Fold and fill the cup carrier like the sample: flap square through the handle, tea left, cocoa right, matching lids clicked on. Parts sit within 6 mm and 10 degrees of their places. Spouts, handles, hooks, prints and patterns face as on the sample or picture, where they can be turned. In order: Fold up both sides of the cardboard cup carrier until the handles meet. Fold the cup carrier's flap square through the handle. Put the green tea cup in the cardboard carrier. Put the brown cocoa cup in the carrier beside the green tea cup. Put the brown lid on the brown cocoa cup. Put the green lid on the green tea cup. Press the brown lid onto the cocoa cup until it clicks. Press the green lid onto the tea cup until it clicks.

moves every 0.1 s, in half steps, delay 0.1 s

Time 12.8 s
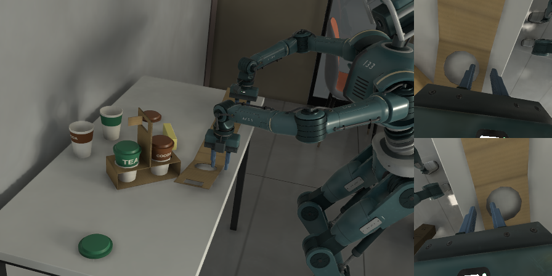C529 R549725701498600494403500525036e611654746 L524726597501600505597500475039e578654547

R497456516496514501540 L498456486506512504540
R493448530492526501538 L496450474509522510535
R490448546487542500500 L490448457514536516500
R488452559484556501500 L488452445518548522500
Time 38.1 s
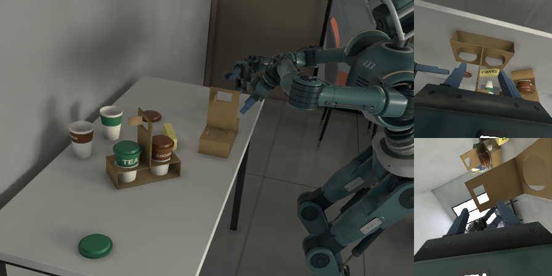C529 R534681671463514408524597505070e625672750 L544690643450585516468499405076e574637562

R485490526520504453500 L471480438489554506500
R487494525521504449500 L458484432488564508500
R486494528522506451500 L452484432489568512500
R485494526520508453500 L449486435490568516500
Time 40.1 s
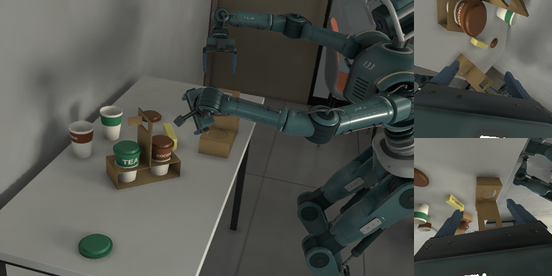C529 R522677696503587451600500507102e595634728 L495674585478561576462423550102e582649537

hold
hold
hold
B505502501
B514505503
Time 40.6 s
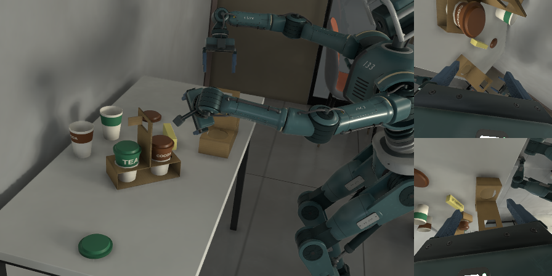C529 R522677696504587451600500507102e595634727 L495673585477561576463422551102e582648538

B524508505
B534510506
B543513508
B550516509
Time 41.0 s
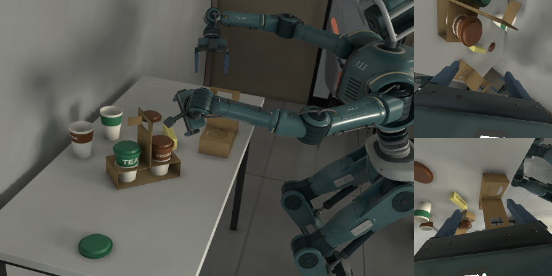C529 R512676692504587451600500509102e584634724 L487673581476561576462422550102e574648534

B556518511
B560519512
B563520512
B565520512
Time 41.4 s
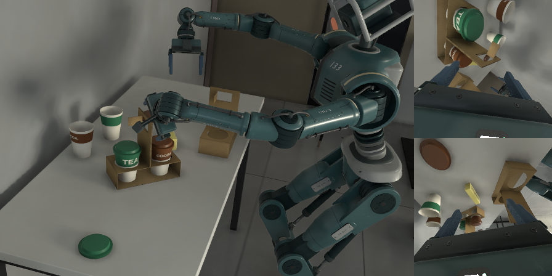C529 R490676683506587452599500511102e557634716 L467673571474561575461422549102e553648526

B565521513
B563520513
B560519511
B555517510
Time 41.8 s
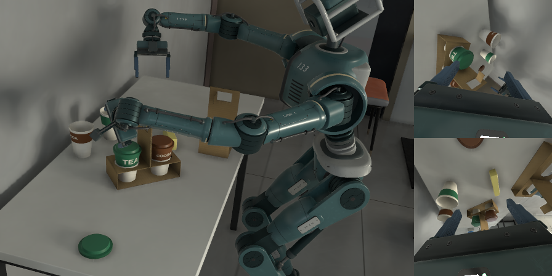C529 R455677668508587452599500516102e525634705 L438673555471561574459422547102e528648515

B549516509
B541513508
B533511507
B524508505
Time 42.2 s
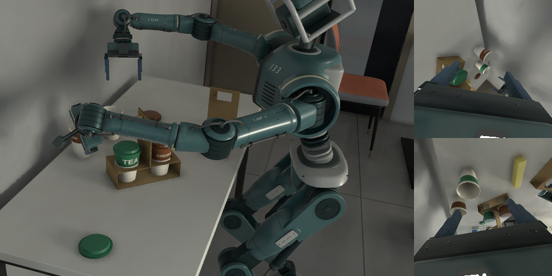C529 R432677657509587452598500518102e501634696 L418674544469561573457422546102e509648506

B515504503
hold
hold
hold
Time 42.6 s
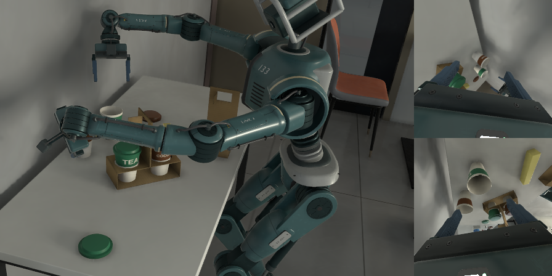C529 R424677654510587452598500519102e493634693 L411674540468561573457422546102e503648503

hold
hold
hold
R501510496500506500500
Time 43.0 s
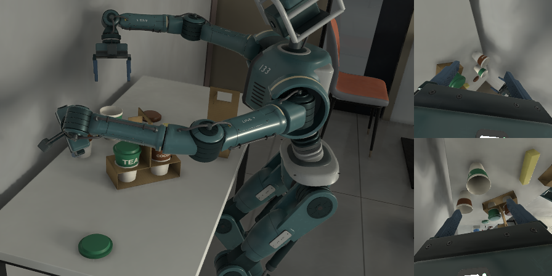C529 R425677654510587452598500519102e493634693 L412673540468561573457422546102e503648503

R500524487500514500500
R499546479500526500500
R499564471500538500500
R499572466500542500500
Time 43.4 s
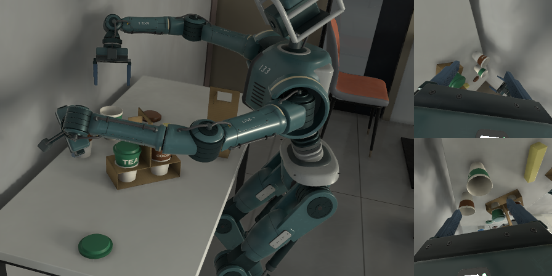C529 R425682651504587451600500509102e495636697 L412673540468561573457422546102e503648503

R500570468498540501500
R501552477496530501500
R499532485496520499500
R498514494
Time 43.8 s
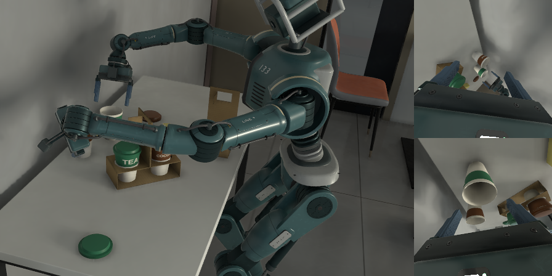C529 R425696645491587451598500481102e498641703 L412673540468561573457422546102e503648503

R499504498500502500500
R500500500
hold
R500500500
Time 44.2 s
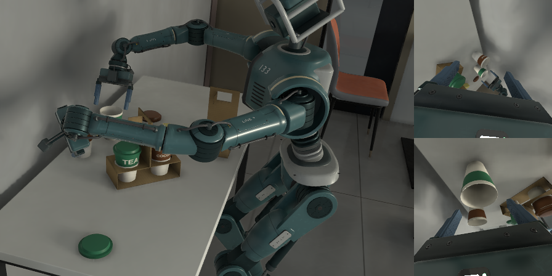C529 R424698644489586451597500477102e498641703 L412673540468561573457422546102e503648503

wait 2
R498506501500498500497
R499512503
R499524503500496500497
R497532503500496500500
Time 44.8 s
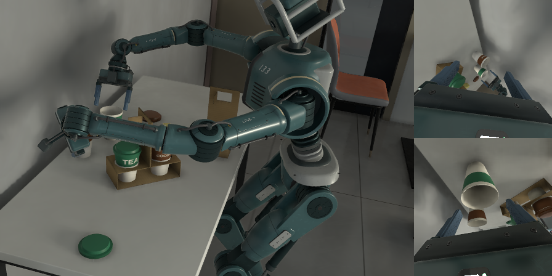C529 R424699644489586450598500478099e498642703 L412673540468561573457422546102e503648503

R498536501500496500497
R500534500
R500522500500500500497
R500512500
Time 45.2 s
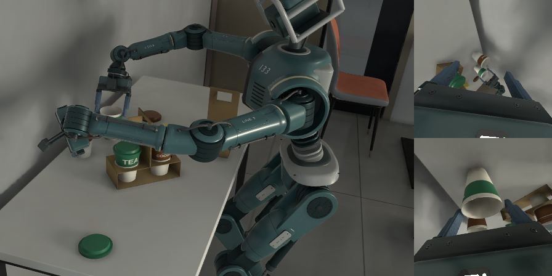C529 R424706644490586450598500481093e497646702 L411673540468561573457422546102e503648503

R500504500500500500497
R500502500
R500500500500500500497
hold
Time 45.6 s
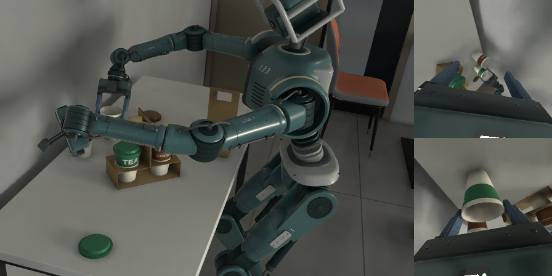C529 R424708645490586450598500481087e497647701 L412673540468561573457422546102e503648503

R500500500500500500497
hold
R500500500501500502497
hold
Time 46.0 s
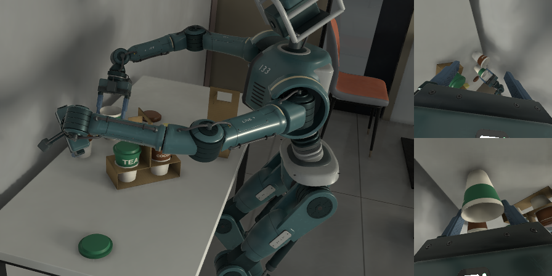C529 R424708645490586450598500481081e497647701 L412673540468561573457422546102e503648503

R500500500500500500500
hold
R500498500500500500497
R500492500500500500496
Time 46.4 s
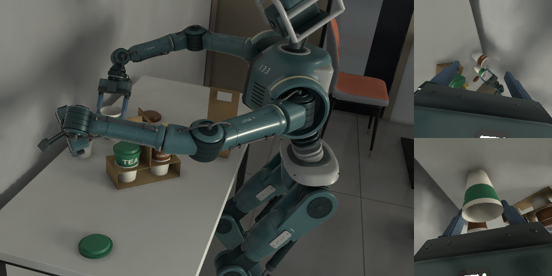C529 R424708645490586450598500481078e497647701 L412673540468561573457422546102e503648503

R500484500
R502474499501498502500
R506466498503494503500
R515466495509486508500
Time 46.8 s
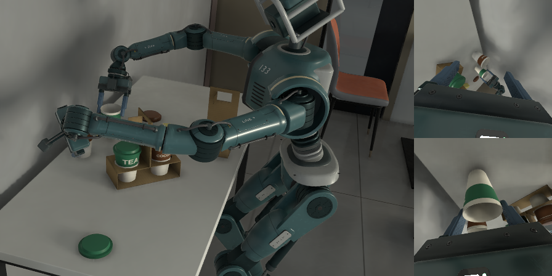C529 R424704644490586451598501481075e497645702 L411673540468561573457422546102e503648503

R529474492515474512497
R543488490521460518496
R554500486526450521509
R559502482528446522497
